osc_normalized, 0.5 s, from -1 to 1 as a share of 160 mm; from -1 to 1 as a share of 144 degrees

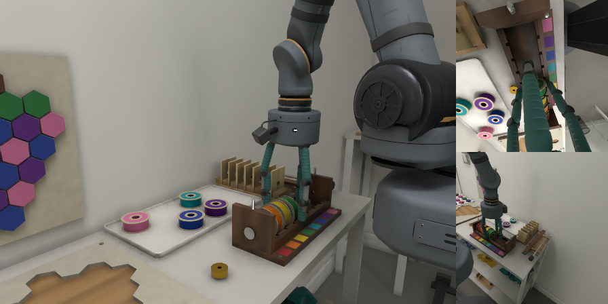R 345 42 45, 1 0 -100, -86 -50 0, 76. Base. Camera 53 609 308, 61 -76 -23, -78 -63 0

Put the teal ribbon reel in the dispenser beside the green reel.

[0.001, -0.005, 0.103, 0.000, 0.000, 0.000, -0.18, 0.000, 0.000, 0.000]
